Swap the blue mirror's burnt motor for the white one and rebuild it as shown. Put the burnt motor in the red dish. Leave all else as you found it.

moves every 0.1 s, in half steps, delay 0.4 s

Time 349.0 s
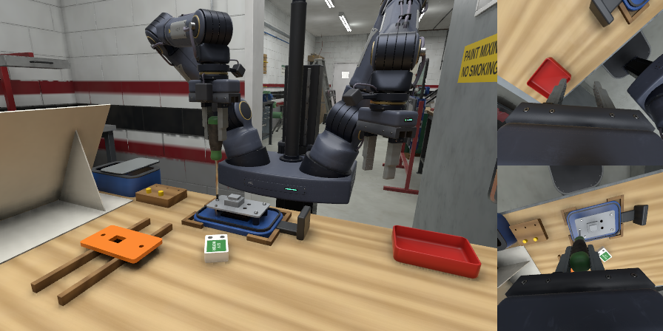C516 R481531409501600499590499457029e438465475 L567544388500600500472500596052e597447450

R499494503500512500500
R499484503500528500500
R501484502501564502500
R502492504501596502500
R501498502498612501500e520478510
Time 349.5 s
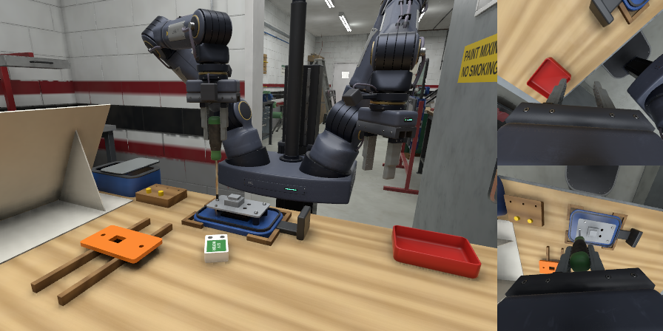C516 R481531409501600499599499485029e436467474 L567544388500600500472500596052e597447450

R501498502498614501500
R499498503500612500500
R501498502500614500500
R499498503500616500500
R499498503500616500500
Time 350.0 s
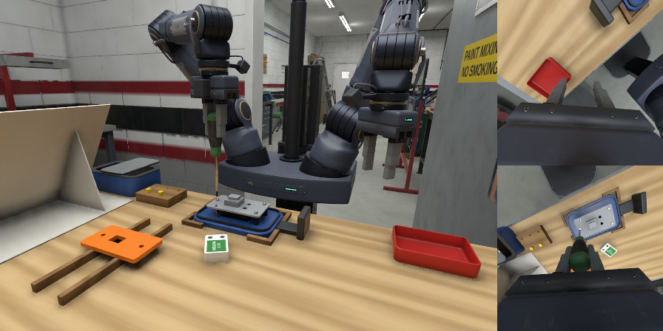C516 R481529409500600499568499427029e440462476 L567544388500600500472500596052e597447450

R499498503500614500500
R501500502500614500500e517492503
R501500502500614500500
R501498502500616500500
R501498502498616501500
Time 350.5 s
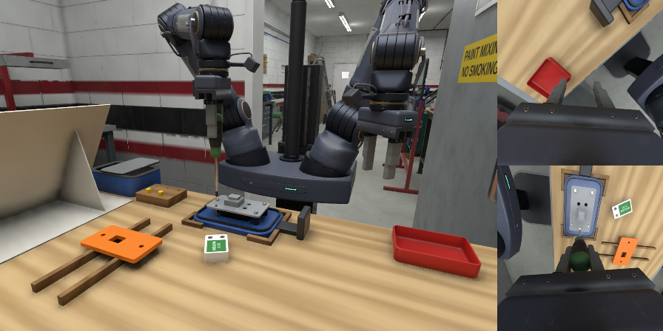C516 R481529409499600500469499405029e447457479 L567544388500600500472500596052e597447450

R500498504498616501500
R500498504500614500500
R501498502500616500500
R501500502500612500500
R501498502500614500500
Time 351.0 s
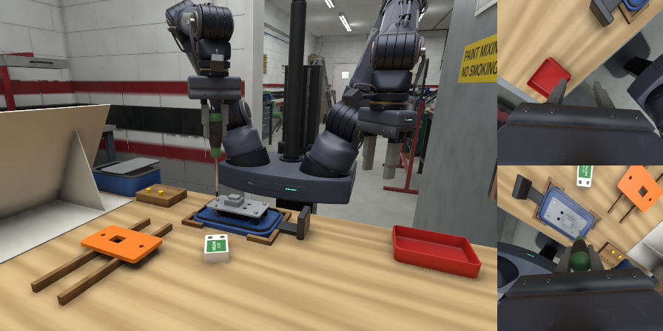C516 R481529409499600500402499482029e453454480 L567544388500600500472500596052e598447450

R499498503500614500500e511494504
R499498503498614501500
R500500504500614500500
R501500502500608500500
R501508502500562500500
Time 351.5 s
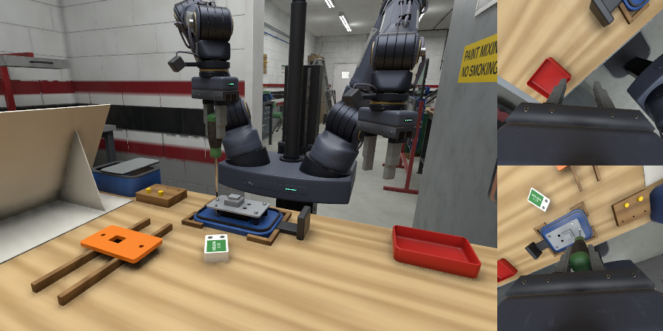C516 R481529409500600502437499578029e458452481 L567544388500600500472500596052e597447450

R501514502498506501500
R499510503500448500500
R499504503500406500500
R499504503500386500500
R499504503500382500500
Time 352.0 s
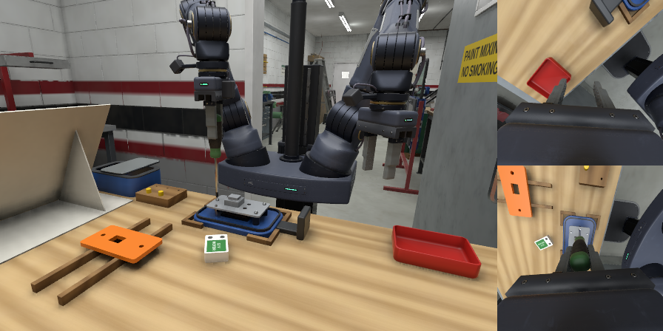C516 R481530409501600501522499597029e461450482 L567544388500600500472500596052e597447450

R497504504502380499500
R497504504500382500500e474512492
R499504503500382500500
R499504503500384500500
R499504503501384502500
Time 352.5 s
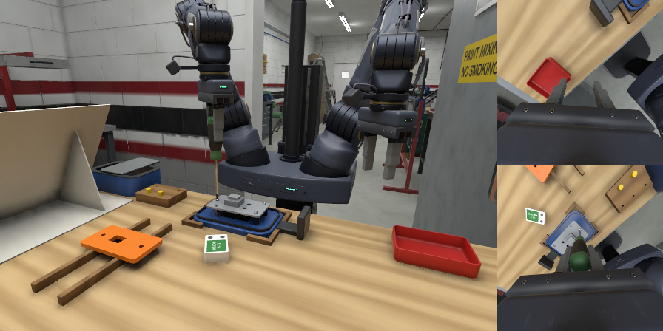C516 R481531409500600501447499584029e458451481 L567544388500600500472500596052e597447450

R499504503501380502500
R497504504500382500500
R497504504500382500500
R499504503501384502500e474518492
R499504503501382502500
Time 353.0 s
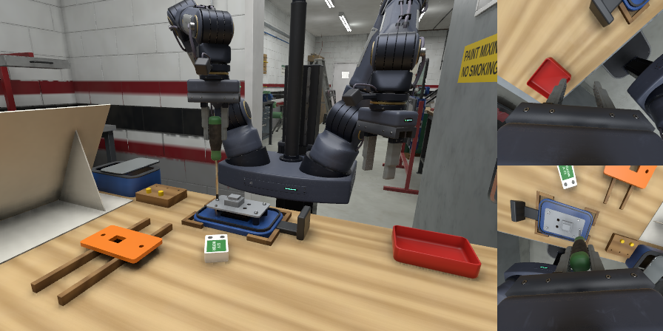C516 R481531409499600500400499493029e453454479 L567544388500600500472500596052e597447450

R497504504500382500500
R497504504500382500500
R499504503500382500500
R499504503501382502500
R499504503500382500500e470526488
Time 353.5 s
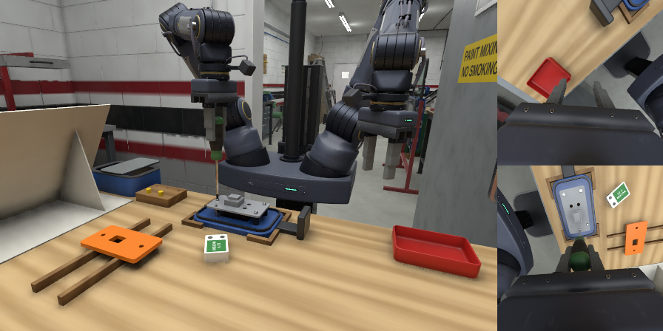C516 R481531409499600500460499408029e447458478 L567544388500600500472500596052e597447450

R499504503500384500500
R499504503500382500500
R499504503500390500500
R499504503500430500500
hold
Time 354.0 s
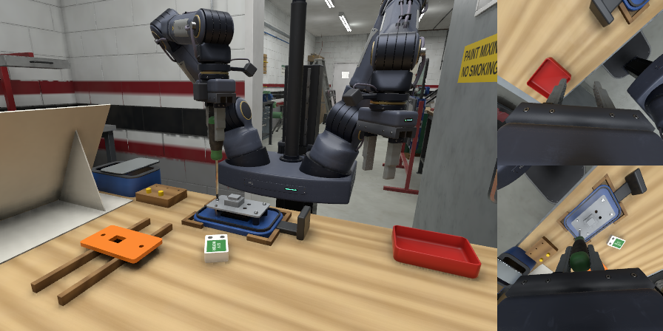C516 R481531409500600499562499422029e441463476 L567544388500600500472500596052e597447450

R499504503500494500500
hold
hold
R499494503500512500500
R499484503500528500500
